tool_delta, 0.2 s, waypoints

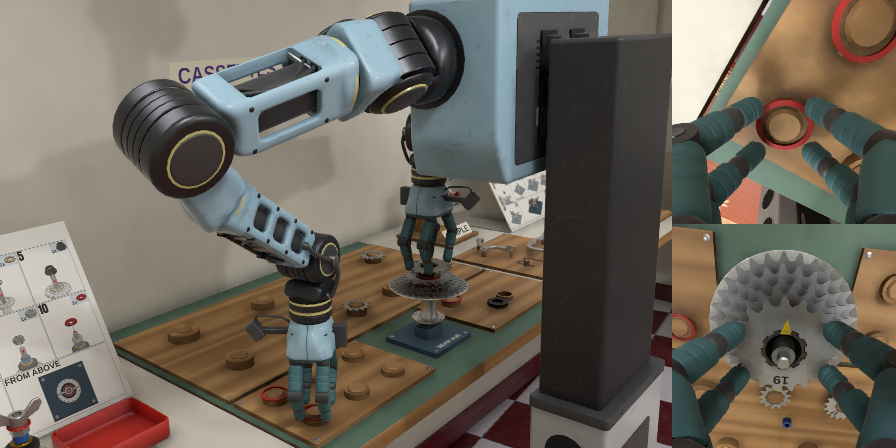R 148 383 1144, 0 100 0, -59 0 -81, 52, tips 19 -33 131, 19 34 131, -19 34 131, -19 -34 131. L -49 504 876, 0 100 0, 12 0 99, 27, tips 19 22 131, 19 -22 131, -19 -22 131, -19 22 131. Base. Camera 530, -1 27 96, 100 4 0

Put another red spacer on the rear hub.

R500498500500500501485t500509499i500485497m500486497r500515497 L500500501500500499489t500494500i500508500m500508500r500492500 B500500500
